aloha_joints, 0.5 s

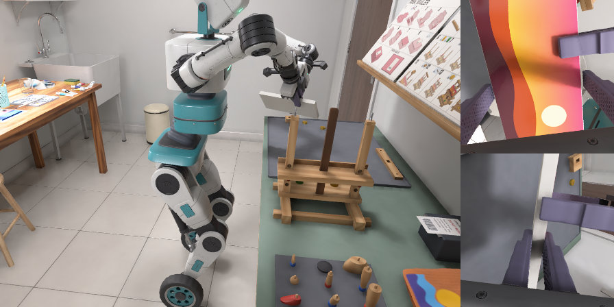R joints 126 36 -121 123 -84 25 -69, 430 27 1011, 28 65 -71, 29 64 71, 15. L joints 108 48 -111 99 -35 67 11, 401 82 985, -29 -64 -71, -29 -65 71, 128. Torso joints 326. Base. Camera 299 -1248 1379, -10 89 -44, 99 12 3
[1.884, 0.830, -1.934, 1.731, -0.604, 1.162, 0.199, 1.00, 2.205, 0.625, -2.115, 2.150, -1.469, 0.431, -1.206, 0.12, 0.326, 0.000, 0.000, 0.000]

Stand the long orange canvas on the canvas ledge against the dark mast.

[1.926, 0.865, -1.905, 1.662, -0.578, 1.286, 0.183, 1.00, 2.213, 0.639, -2.084, 2.143, -1.413, 0.462, -1.246, 0.07, 0.326, 0.000, 0.000, 0.000]
